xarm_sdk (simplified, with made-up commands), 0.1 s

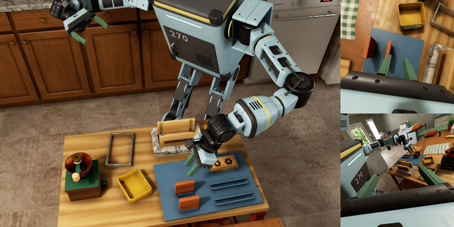R 403 -264 350, 4 98 -20, 99 -7 -13, 110. L 591 326 117, 33 -31 -89, -69 -73 0, 32. Base. Camera 1190 671 1081, -57 -41 -71, -58 81 0
right.set_servo_cartesian([403.0, -263.8, 350.0, -147.5, -76.1, 54.3])
right.set_gripper_position(850)
left.set_servo_cartesian([590.5, 325.6, 116.7, -179.8, -26.9, -43.4])
left.set_gripper_position(249)
base.move(0.0, 0.0, 0.0)

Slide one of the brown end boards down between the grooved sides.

right.set_servo_cartesian([402.9, -263.9, 350.0, -147.4, -76.1, 54.3])
left.set_servo_cartesian([609.8, 345.1, 113.1, -179.9, -27.2, -42.7])
base.move(0.0, 0.1, 0.0)
